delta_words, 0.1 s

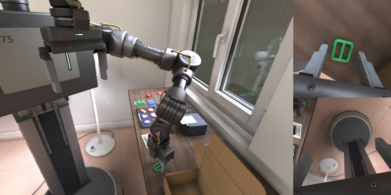R -157 126 336, 0 100 0, -66 0 -75, 110. L 64 533 412, 0 100 0, 61 0 -79, 50. Base. Camera 555, 1 45 89, 100 -2 0

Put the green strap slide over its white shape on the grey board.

R right 0 L down 7 tipaway 0 close 1
